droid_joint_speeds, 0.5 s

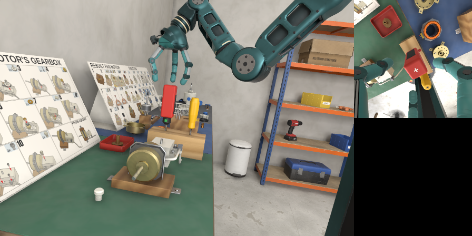R joints 34 32 105 35 -110 140, 484 -202 1050, -2 -1 -100, -90 -44 2, 84, tips 0 -50 153, 44 25 153, -44 25 153. Torso joints 755. Camera 408 562 1077, 5 -98 -20, -99 -7 13

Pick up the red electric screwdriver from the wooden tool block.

[0.05, -0.18, -0.21, 0.01, 0.31, -0.23, 0.55, 0.000, 0.015, 0.000, -0.012, -0.008, 0.000, 0.011, -0.008, 0.000, 0.000]
